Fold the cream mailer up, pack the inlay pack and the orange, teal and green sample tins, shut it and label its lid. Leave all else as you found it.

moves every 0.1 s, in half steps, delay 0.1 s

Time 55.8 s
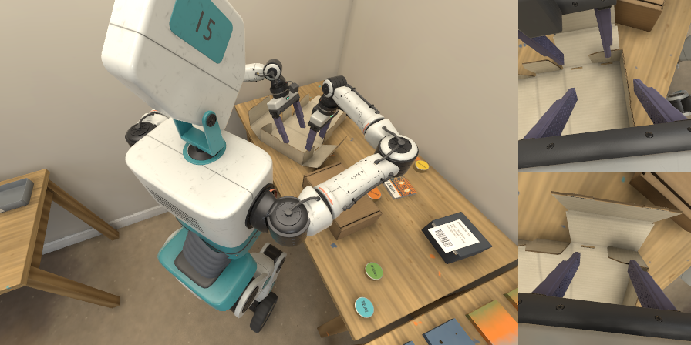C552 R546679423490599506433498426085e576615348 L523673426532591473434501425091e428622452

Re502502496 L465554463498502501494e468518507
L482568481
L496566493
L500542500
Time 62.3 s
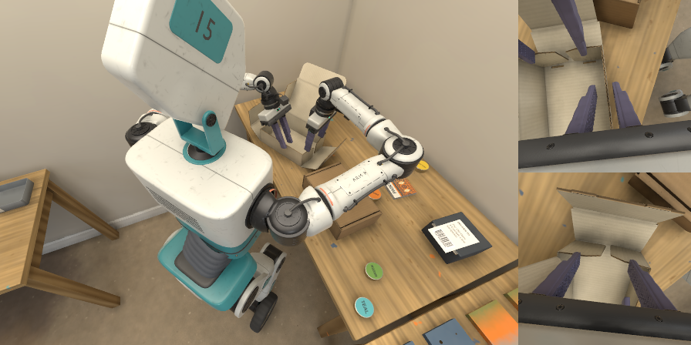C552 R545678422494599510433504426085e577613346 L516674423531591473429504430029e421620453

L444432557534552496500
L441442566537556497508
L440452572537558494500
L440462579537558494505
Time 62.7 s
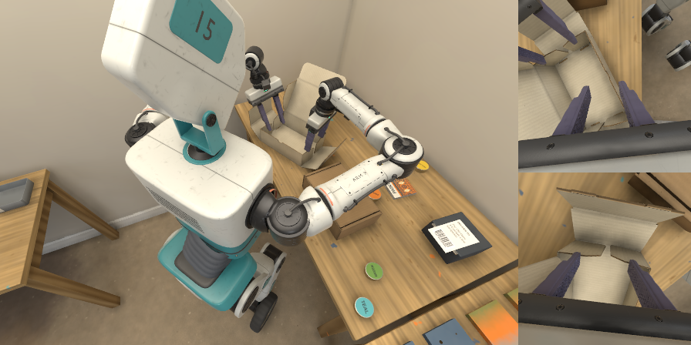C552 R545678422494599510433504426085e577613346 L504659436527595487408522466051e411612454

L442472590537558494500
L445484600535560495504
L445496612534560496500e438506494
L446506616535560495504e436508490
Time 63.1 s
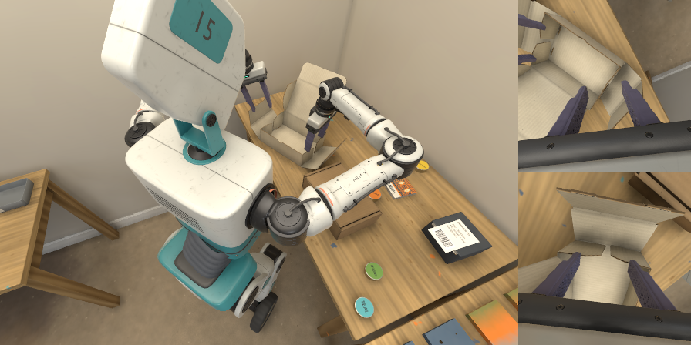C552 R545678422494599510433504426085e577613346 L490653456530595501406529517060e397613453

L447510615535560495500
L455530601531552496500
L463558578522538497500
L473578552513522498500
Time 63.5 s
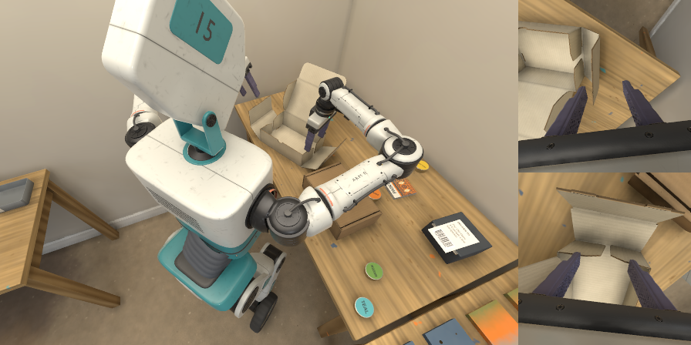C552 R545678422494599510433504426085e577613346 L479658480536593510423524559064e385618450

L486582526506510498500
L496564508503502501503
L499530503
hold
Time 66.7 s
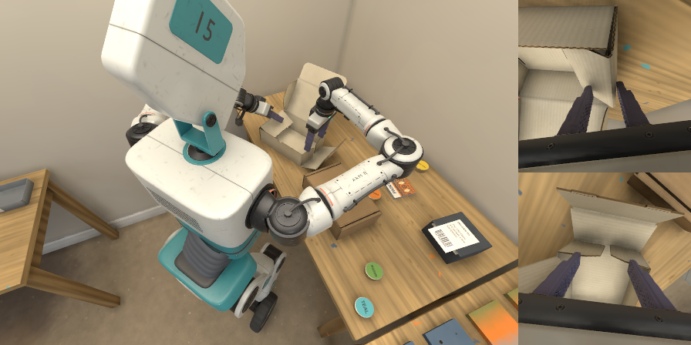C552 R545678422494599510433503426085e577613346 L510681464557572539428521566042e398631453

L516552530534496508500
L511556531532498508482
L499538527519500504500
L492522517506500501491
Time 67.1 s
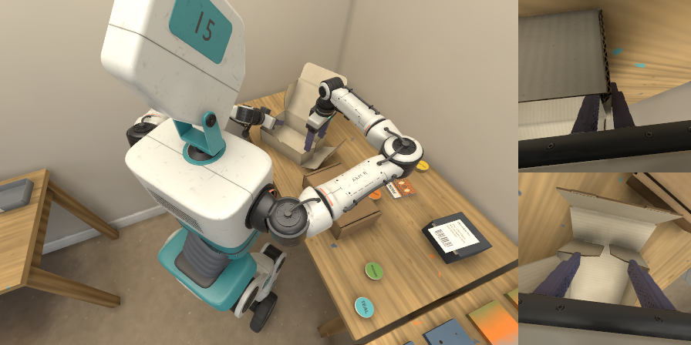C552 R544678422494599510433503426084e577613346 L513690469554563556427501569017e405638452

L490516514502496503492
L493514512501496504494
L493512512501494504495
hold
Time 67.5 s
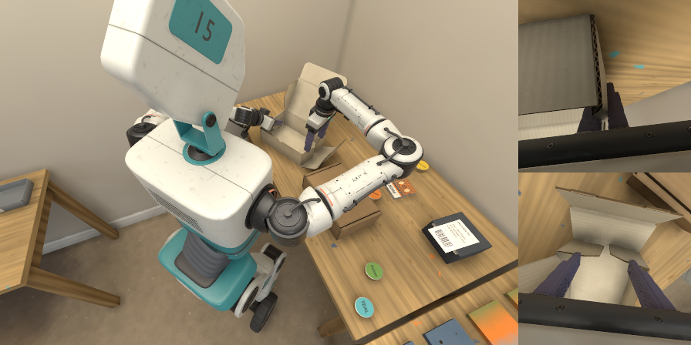C552 R544678422494599510433503426084e577613346 L513690470555562556428501570009e404638452

hold
hold
hold
hold
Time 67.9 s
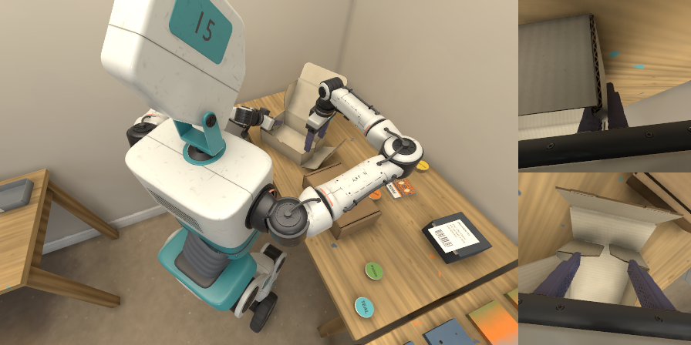C552 R544678422494599510433503426084e577613346 L513690470555562556429501570008e404638452

L497524509502492499506
L503534508505492497500e513512498
L511544502507494496500e535478505
L508552504507494496506e550442510
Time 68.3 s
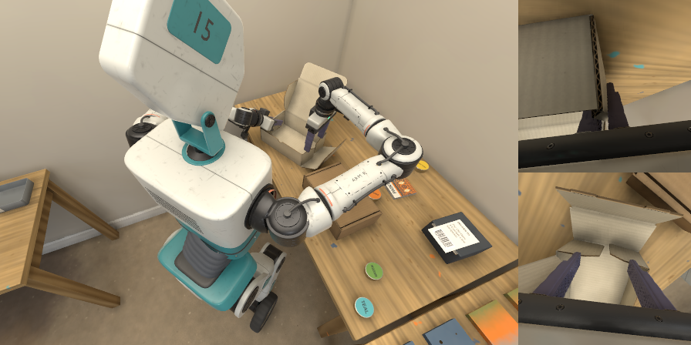C552 R544678422494599510433503426084e577613346 L513690470556560557429501570009e404637452

L504554507503492498500e549460505
L502546506
L502544506503492501500
hold
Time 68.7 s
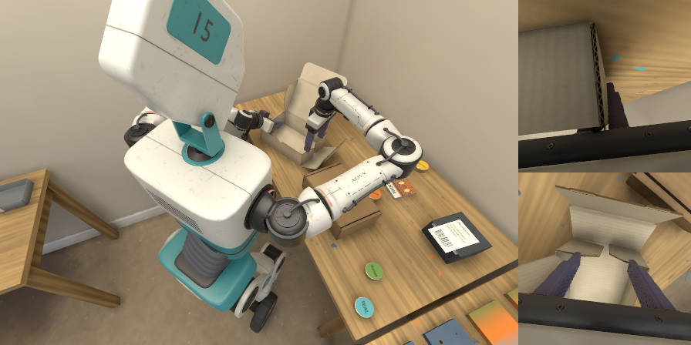C552 R544678422494599510433503426084e577613346 L513692470557559557429501570009e409625454

hold
hold
Re499508503 L522550483501496497500e572468495
L519554485502496496500e621398483
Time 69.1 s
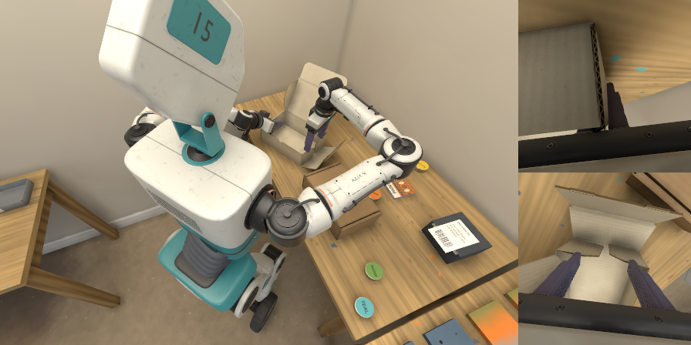C552 R544678421494599509433503426084e577613346 L514692470557559557429502570010e413619454

L503548505508494497506e616406472
L493546514e567474481
L493546514508490497500
hold
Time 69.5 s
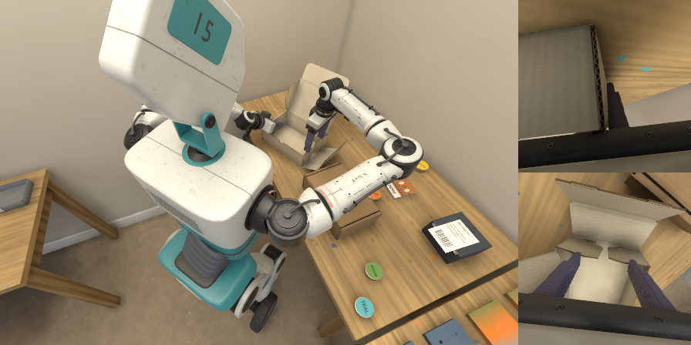C552 R544678421493599509433502426084e577613346 L515692469557559556429501571009e426601449

hold
hold
hold
L493544514507490496500
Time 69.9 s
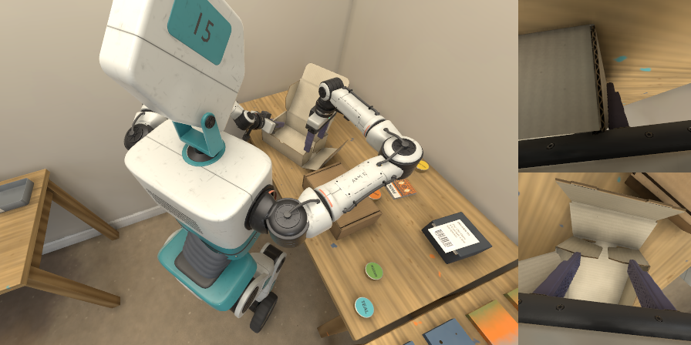C552 R544678421493599509433502426084e577613346 L515693469557560556429501571010e426601449

hold
L496544512e528538503
L502548506508490494500e560518489
L506550506e581510477
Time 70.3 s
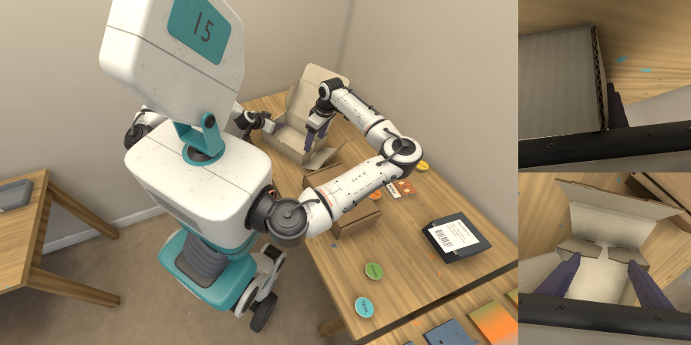C552 R544678421493599509433502426084e577613346 L515693469557560556429501571010e427600449

L506550506511490495500e568530486
Le542546501
hold
hold
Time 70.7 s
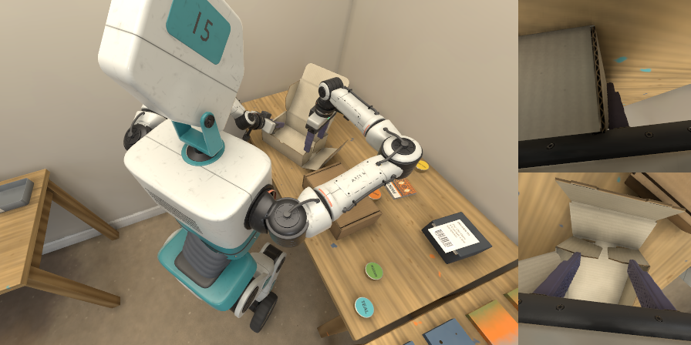C552 R544678421493599509433502426084e577613346 L515693469557560556429501571010e433594444

hold
hold
hold
hold
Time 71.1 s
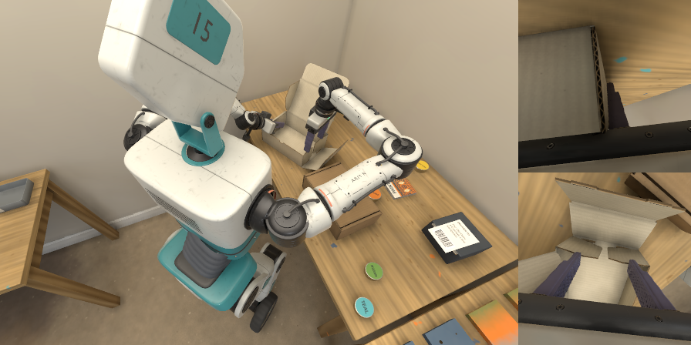C552 R544678421493599509433502426084e577613346 L515693469557560556429501571010e433594444

hold
hold
hold
R504488495 L511528512503496498490e505540514
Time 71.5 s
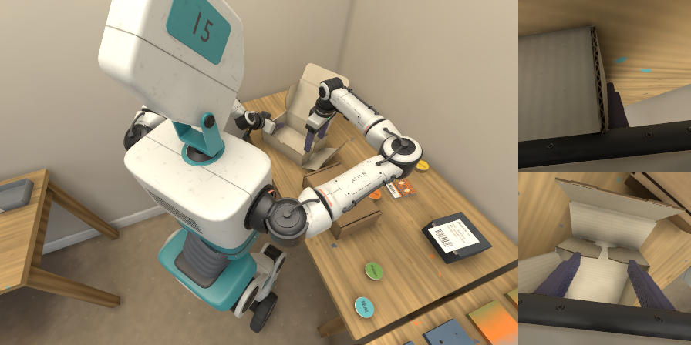C552 R544678421493599509433502426083e577613346 L515693469557560556429501571009e433594444

R505454487495504503500 L516510516498500504500e484524516
R507438486498522504500 L514504514501502502500e485520513
R507446478497544502497 L504502507
R509458474495560503500 L494502509
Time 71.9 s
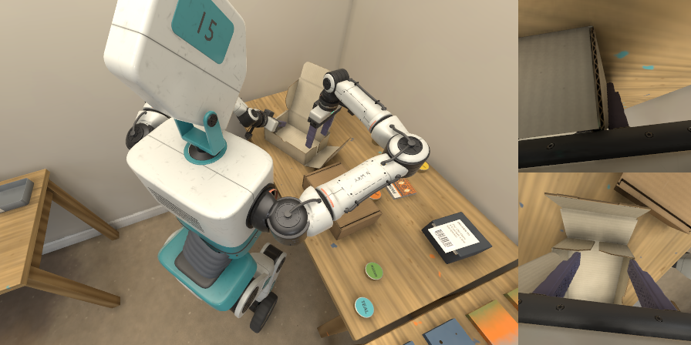C552 R545668417493599508421499438084e578608342 L517693471556562555430500571009e431596446

R513466472494568506494 L487502516e471512515
R516474470496570505500 L483502518e463516517
R525478469499568503496 L485502517e468518514
R537486465507568500500e518488437 L491506511e477522513
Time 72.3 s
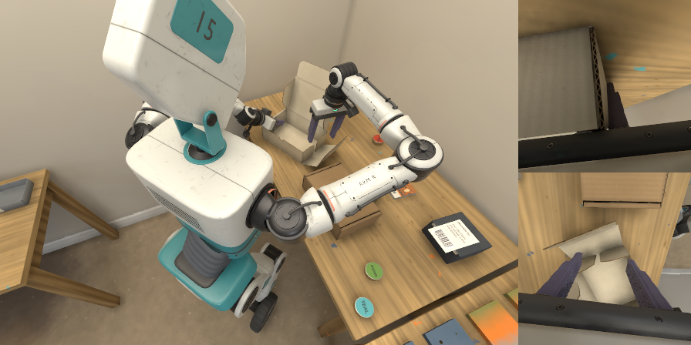C552 R549661410494599510401495486074e580604334 L514693474556562555430500571009e425598448

R550492464515568497497e521494423 L499510506503502498500
R559498463517568493500e518500420
R560504464517568493496
R557508466518568495500
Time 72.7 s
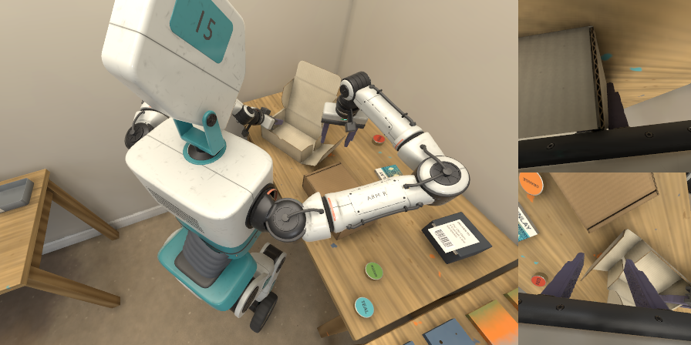C552 R561659402507597523407497538067e584604317 L514693474556562555430500572009e424599449

R553514467517566496500
R546530471511550495500
R538550477507534496500
R527568482503518498500
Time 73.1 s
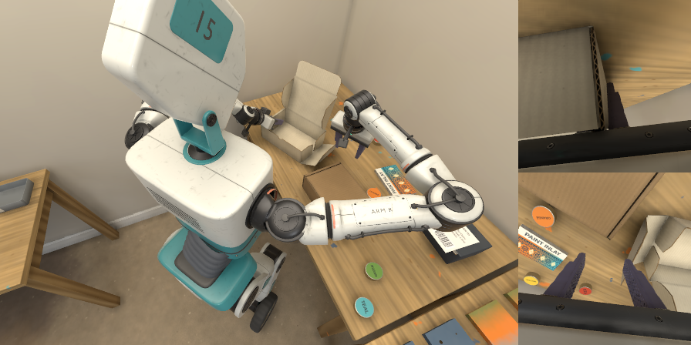C552 R572666395520594527429495570067e585608307 L514693474556562554430500572009e424599449

R514572488e504524481
R505548497e502510489
hold
hold
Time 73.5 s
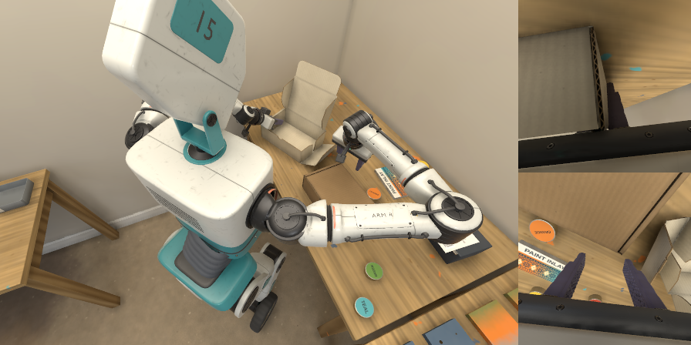C552 R574676394521594528430494572067e586612305 L514693475556562554430500572009e424599449

R500500500500500500500
hold
R499502506501500502500
R491498526512500511500
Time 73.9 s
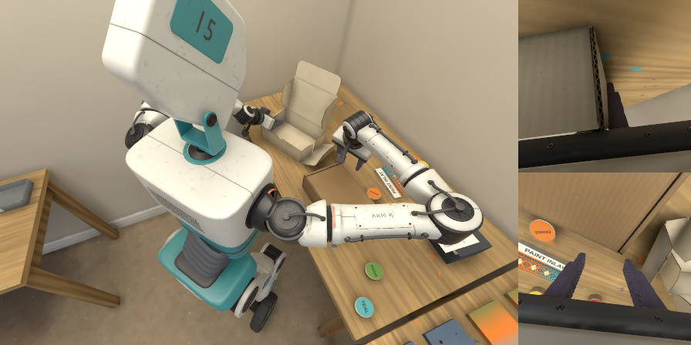C552 R573676394520594528431494572067e586612304 L514693475556562555431500572009e424599449

R481494547523500523500
R470498552525500526500
R460504548524500525500
R455510547526500524500
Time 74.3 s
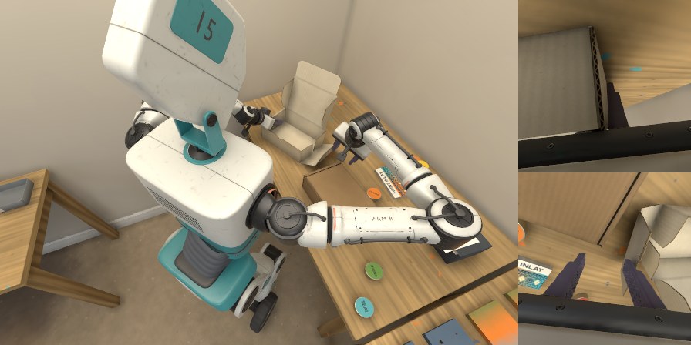C552 R567675404504589544434469568067e586615302 L514693475556562555430500572009e424599449

R453516549526500524500
R450520551522500522500
R449520554520500518500e501512523
R455514547515500514500
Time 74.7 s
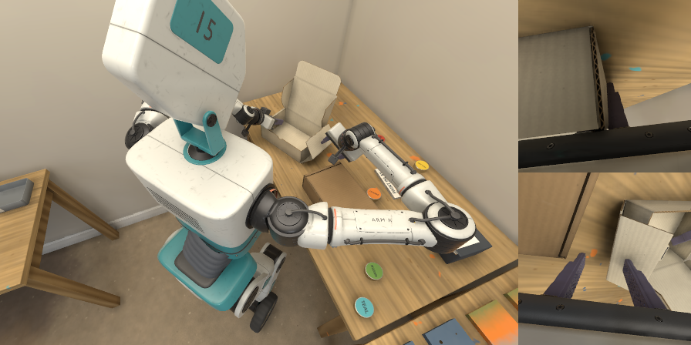C552 R556678415490580560441447561067e586619304 L514693475556562555430500572009e423599449

R462510540507500507493 L500510500
R466508540500504490500
R474504537499510474487
R479498536499512467500
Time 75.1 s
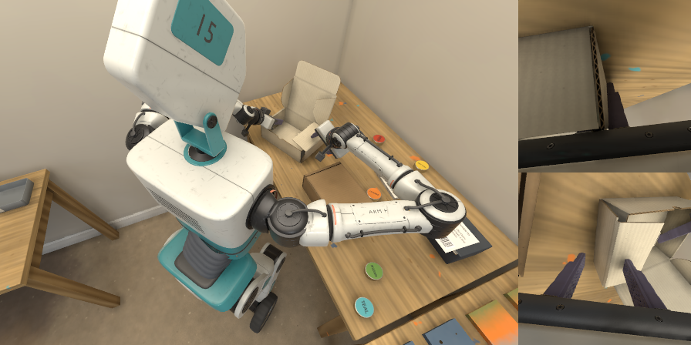C552 R549679424497577563440448561068e586619315 L514693475556562555430500572009e423599449

R485496534495512465483
R495500532493512464500
R505504528495510465496 L500510500504500495500
R513512523495508465500
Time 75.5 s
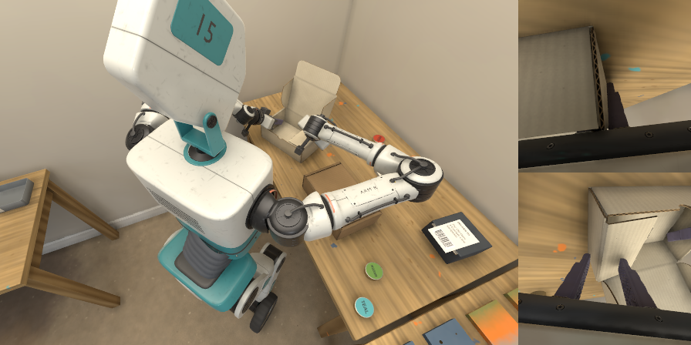C552 R546678431523576560434466567047e581616335 L514693475556562555430500571009e423599449

R521520520494508463495
R524532518494506463500
R528542517493504464491
R530550516494502466500e466514557 L502510499
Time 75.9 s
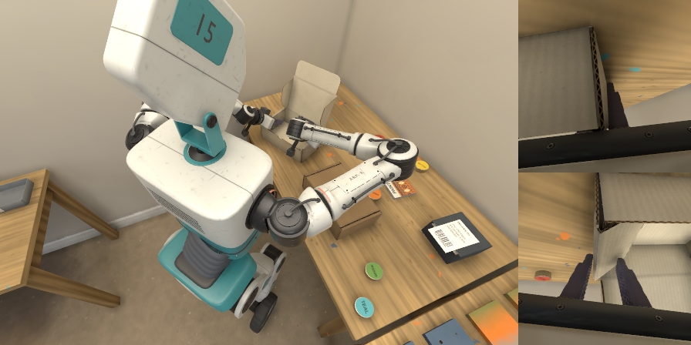C552 R551684435545569556431488571033e575617349 L514693475556562555430500571009e423599449

R528554513495502467482
R523536502497502481500
R516524492497500495490
R516516492497502499492
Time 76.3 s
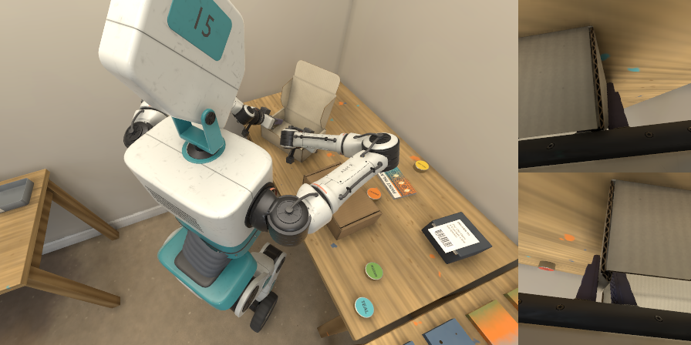C552 R555690436555563556430499571011e572620355 L513694475555563555429500571009e424599449

R511512495497504499495
R509510496497504499495
R509510496
hold
